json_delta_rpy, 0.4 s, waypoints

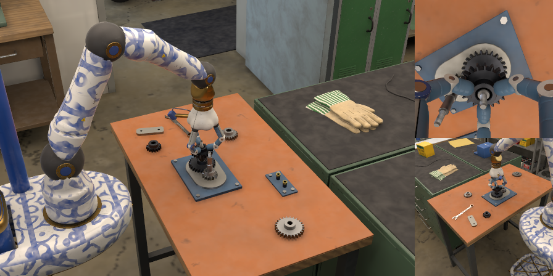R 474 57 84, -3 -1 -100, 84 54 -3, 26, tips 0 -22 132, 19 11 132, -16 9 132. Base. Camera -28 -1233 1078, 31 76 -57, 92 -39 -2

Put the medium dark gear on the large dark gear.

{"arm": {"position": {"x": 0.1, "y": 0.1, "z": -10.2}, "grip": 0.08, "thumb": {"thumb_x": 0.0, "thumb_y": 8.0, "thumb_z": -4.9}, "index": {"index_x": -10.2, "index_y": -7.7, "index_z": -7.0}, "middle": {"middle_x": 9.8, "middle_y": -5.8, "middle_z": -6.1}}}
